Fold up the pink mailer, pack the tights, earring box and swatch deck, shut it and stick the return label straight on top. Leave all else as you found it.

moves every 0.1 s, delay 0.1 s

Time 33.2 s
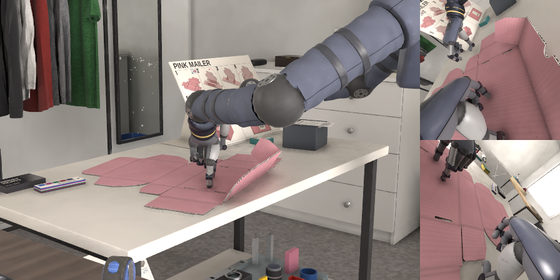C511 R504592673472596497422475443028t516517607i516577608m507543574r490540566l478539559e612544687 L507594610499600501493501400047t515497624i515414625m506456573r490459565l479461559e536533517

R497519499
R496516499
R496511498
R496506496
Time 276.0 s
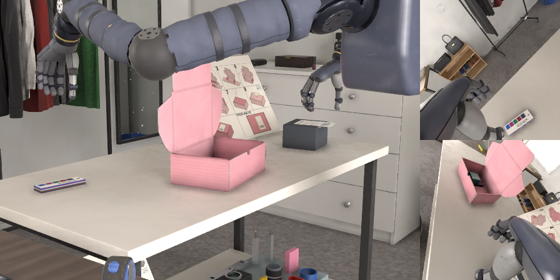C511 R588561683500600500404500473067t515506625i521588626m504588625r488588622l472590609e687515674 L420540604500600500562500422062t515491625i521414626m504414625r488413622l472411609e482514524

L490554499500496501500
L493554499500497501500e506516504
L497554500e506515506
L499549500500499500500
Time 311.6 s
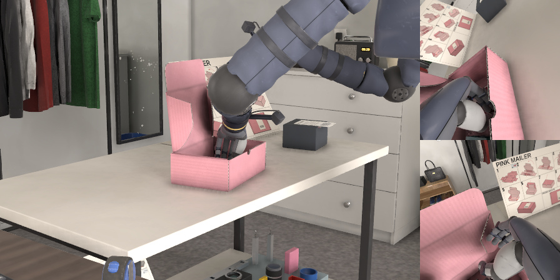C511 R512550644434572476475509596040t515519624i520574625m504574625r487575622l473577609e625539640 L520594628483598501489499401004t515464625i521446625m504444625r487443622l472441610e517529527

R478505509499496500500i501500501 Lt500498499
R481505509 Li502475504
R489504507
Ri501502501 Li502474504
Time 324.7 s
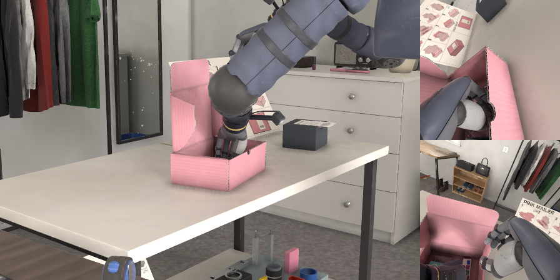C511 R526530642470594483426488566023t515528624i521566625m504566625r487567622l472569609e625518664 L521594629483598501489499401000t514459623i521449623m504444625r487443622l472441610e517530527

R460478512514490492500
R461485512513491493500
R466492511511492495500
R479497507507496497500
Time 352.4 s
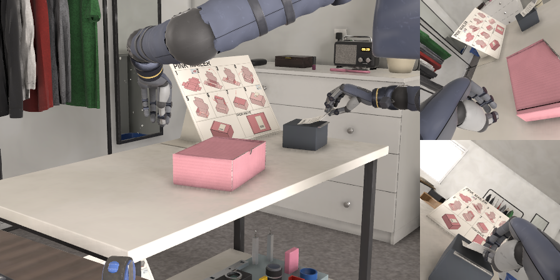C511 R598567712434567534440426530000t515541623i521552624m504555624r487551621l472553609e677547620 L478558609502600510489510401004t515463624i521444625m504444625r487443622l472441610e500505507

R500471500
R500470501i500497499
R500469500m500498499
R500471500
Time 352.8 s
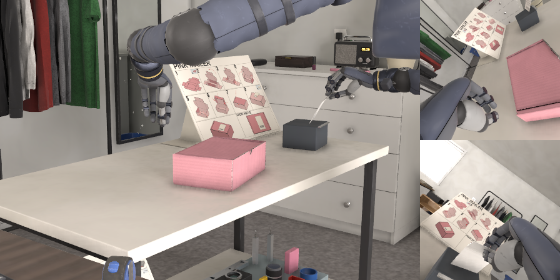C511 R598554712434567534440426531000t515541623i521552624m504555625r487551621l472552609e685543623 L478558609502600510489510401004t515463624i521444625m504444625r487443622l472441610e500505507

R500482500
hold
hold
R500500500
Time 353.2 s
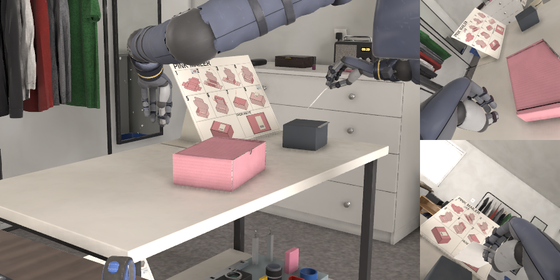C511 R598548712434567534440426530000t515541623i521552624m504555624r487551621l472553609e689539626 L478558609502600510489510401004t515463624i521444625m504444625r487443622l472441610e500505507

R497499497
R484498485499499498500e510492505
R470497472498499495500e518483513
R464496465498499495500e512487513
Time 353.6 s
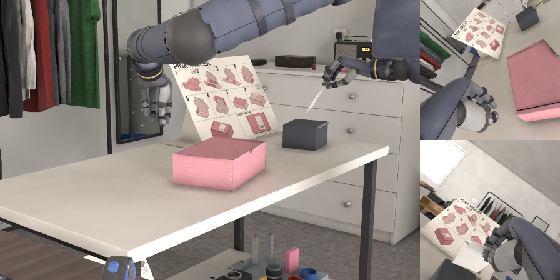C511 R593547708435569532438427531000t515541623i521552624m504555624r487551621l472552609e690538626 L478558609502600510489510401004t515463624i521444625m504444625r487443622l472441610e500505507

R464495464498499495500e489508497
R464495465497499495500e468526482
R463496465497499495500e458530477
R462496464498499496500e457526476
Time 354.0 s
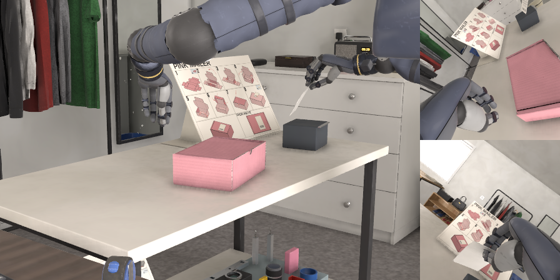C511 R578546692440575529433434532000t515541623i521552624m504555624r487551621l472552609e687540625 L478558609502600510489510401004t515463624i521444625m504444625r487443622l472441610e500505507

R462497464498499496500e457522476
R463498464e459518475
R463499464499499498500e464513478
R463500463500499499500e475507486
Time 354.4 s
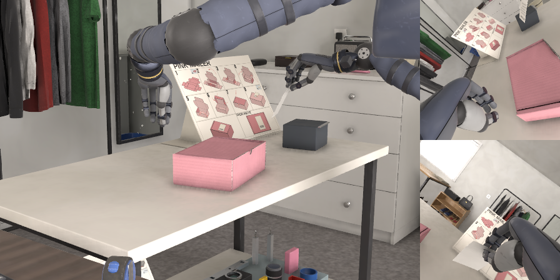C511 R564545678443578527430437533000t515541623i521552624m504555624r487551621l472552609e668550615 L478558609502600510489510401004t515463624i521444625m504444625r487443622l472441610e500505507

R463501463501499501500e483504492
R464503463501500502500e485503494
R463504463501500503500e484502493
R463504463502499504500m500498499e483502491
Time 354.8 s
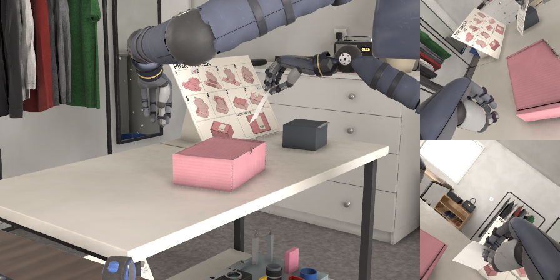C511 R545546660442577527430437532000t515541623i521552624m504555624r487551621l472552609e658553610 L478558609502600510489510401004t515463624i521444625m504444625r487443622l472441610e500505507

R463505463502499505500e482502488
R464506463502500505500e480502484
R464506463503500506500i499497499e477501475
R464506463503500506500e475499470
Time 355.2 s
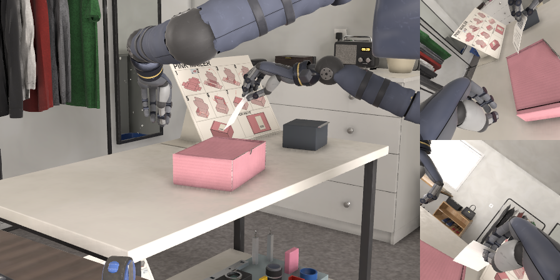C511 R529548644437572529434431530000t515540623i521552624m504554624r487551621l472552609e650554604 L478558609502600510489510401004t515463624i521444625m504444625r487443622l472441610e500505507

R465506464502500505500e475497472
R476503476502500504500e483497483
R491501491e494499494
hold
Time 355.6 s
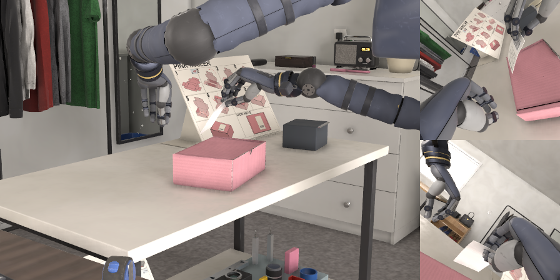C511 R516549632432567531439425528000t515540623i521552624m504554624r487551621l472552609e640553593 L478558609502600510489510401004t515463624i521444625m504444625r487443622l472441610e500505507

hold
hold
R500500500
hold
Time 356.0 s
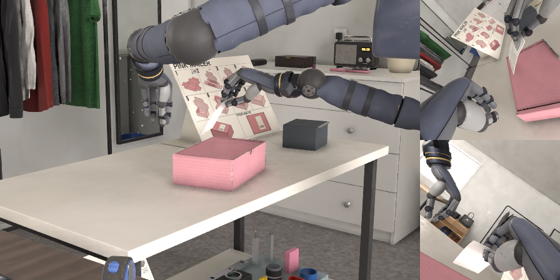C511 R517549632432567531439425528000t515540623i521552624m504554624r487551621l472552609e640553593 L478558609502600510489510401004t515463624i521444625m504444625r487443622l472441610e500505507

Re504502518
Re506502534
Re506500540
R500500500e505498542
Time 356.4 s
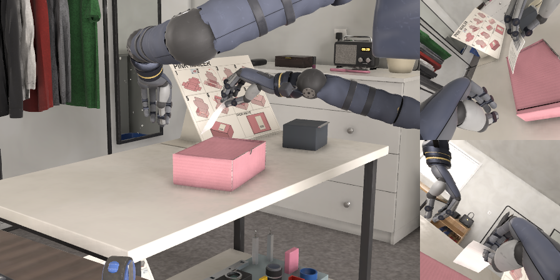C511 R517549632432567531439425528000t515540623i521552624m504554624r487551621l472552609e642554600 L478558609502600510489510401004t515463624i521444625m504444625r487443622l472441610e500505507

Re503495545
Re501492547
Re498489548
Rm501498499e495485548
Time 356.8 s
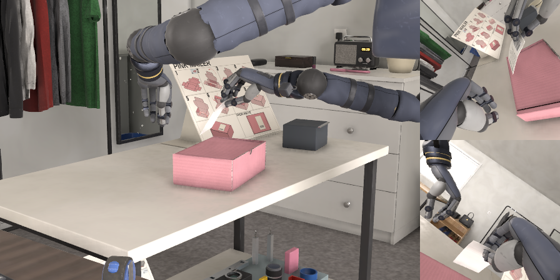C511 R517549632432566532440425528000t515540623i521552624m504554624r487551621l472552609e643552619 L478558609502600510489510401004t515463624i521444625m504444625r487443622l472441610e500505507

Re493481547
Re490478545
Re487476543
R500500500499499499500e485473540
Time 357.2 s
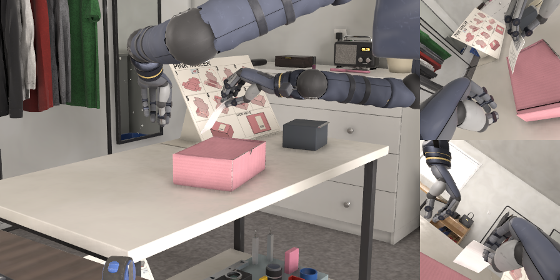C511 R517549632432566532440425528000t515540623i521552624m505554624r487551621l472552609e640544639 L478558609502600510489510401004t515463624i521444625m504444625r487443622l472441610e500505507

Re483471536
Re486478524
R500500500500500500500
hold
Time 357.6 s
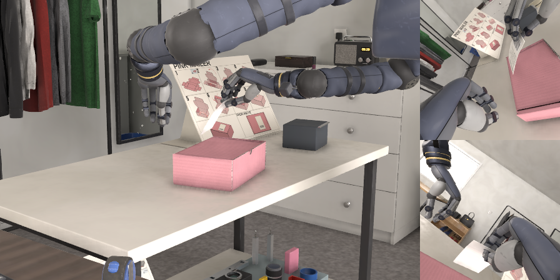C511 R517549632432567531439426528000t515540623i521552624m505554624r487551621l472552609e634533653 L478558609502600510489510401004t515463624i521444625m504444625r487443622l472441610e500505507

hold
hold
R501508500
R502516499e502503497
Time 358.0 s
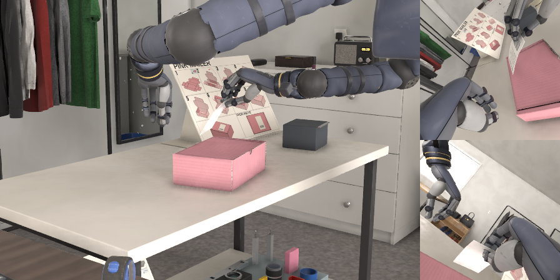C511 R517550632432567531439426528000t515540623i521552624m505554624r487551621l472552609e633533653 L478558609502600510489510401004t515463624i521444625m504444625r487443622l472441610e500505507

R504519498
R505517498 L503500502t500504500i500496500m500495500r500496500l500496500
R507517497 L518501512496503500500t500508500i500492500m500492500r500492500l500493500
R508517496 L535502523493507500500l500493500
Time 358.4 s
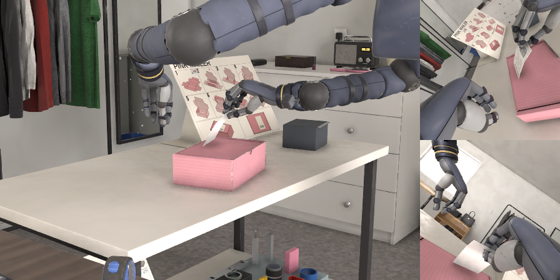C511 R518557631432567531439426528000t515540623i521552624m505554624r487551621l472552609e635535652 L479558610502600509489509401008t515464624i521442625m504442625r487441622l472439610e500505507

R509517497 L542503529491509500500e498498534
R509518497i500496499 L543503529490509499500
R507518497 L542503529491509499500m500499500
R506518497e502503496 L541506527491509499500
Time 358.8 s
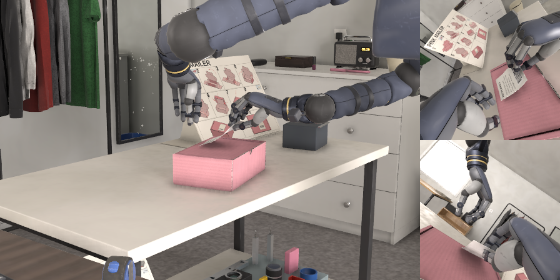C511 R522564630432567531439426528000t515540623i521552625m505554624r487551621l472552609e638537649 L495559620503600497478498403019t515470624i521436625m504436625r487435622l472434610e499505521

R506517497l501499500e502503497 L533516521493507500500
R506516497e503504496 L523526515495505500500
R504510498e502503497 L512520507
R501503499e500500499 L504507502
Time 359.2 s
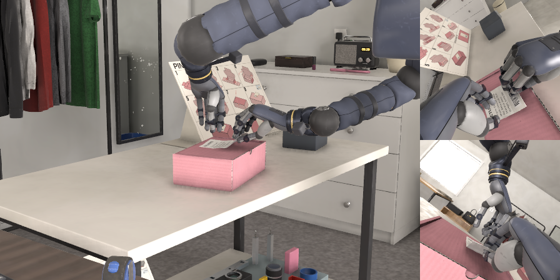C511 R524572629432567531439426528000t515540623i521551625m505554624r487551621l473552609e640539647 L509566629503599486467487406020t515470624i521436625m504436625r487435622l472434610e503507536

R500500499
hold
L500502500
L500513501
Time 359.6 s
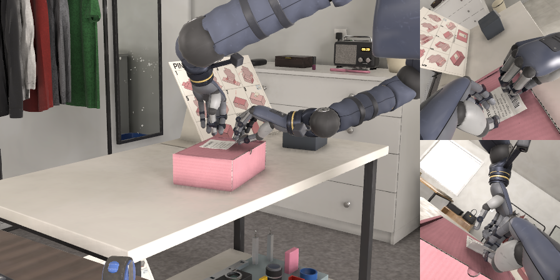C511 R525573628432567531439426528000t515540623i521551625m505554624r487551621l473552609e640539647 L510568630503599486467487407020t515470624i521436625m504436625r487435622l472434610e503508537

L500524502
L500522501
L500514500
Rm499500501 L499510499
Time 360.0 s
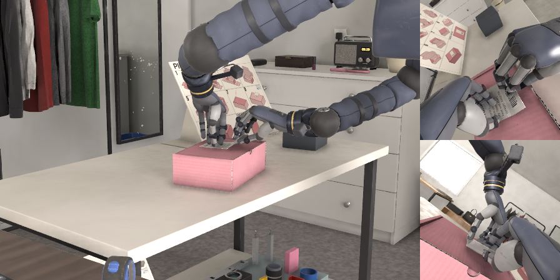C511 R525573628432567531439426528000t515540623i521552625m505553624r487551621l473552609e640539647 L510575630503599486467488407019t515470624i521437625m504437625r487435622l472434610e505511538

Rt500503499i500498499m500501501 L499512498i500498501
Rt500501500i500499500 L499513497i500497501m500496502
Rt500499500i500501500m501500499r500501500l500501500 Li500495502
Rt500498500i500502500m500502499r500503500l500503500 Li500494502m499494503r500497501
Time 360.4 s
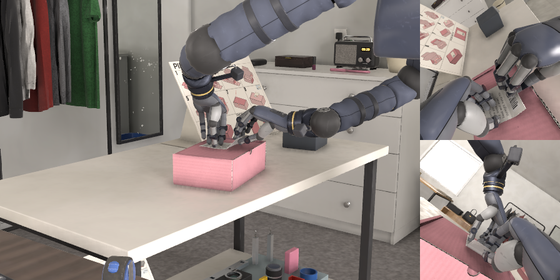C511 R525573628432567531439426528000t515539624i521552625m504554624r487551621l473552609e640539647 L510576631503599488467489406016t515470624i521440624m504440623r488437621l472434610e506512538

Rt500497500i500504500m500503500r500504500l500504500 Li500493502m499493503
Rm500503500 Lm499492504
Ri500502500 Li500492503m499491504r500496501
Rt501500499 Li501491503
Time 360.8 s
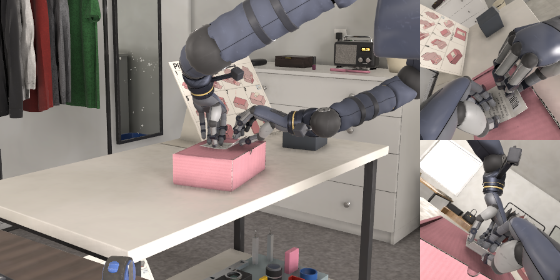C511 R525572628432567531439425528006t514535624i521555625m505556624r487555621l473555609e640539647 L510576631503599488467489406016t515471624i521439624m504439624r488436621l472434610e506512538

Rt501501499 Lm500490504
Li501490503m500490504
Li501489503m500489505
R502500500
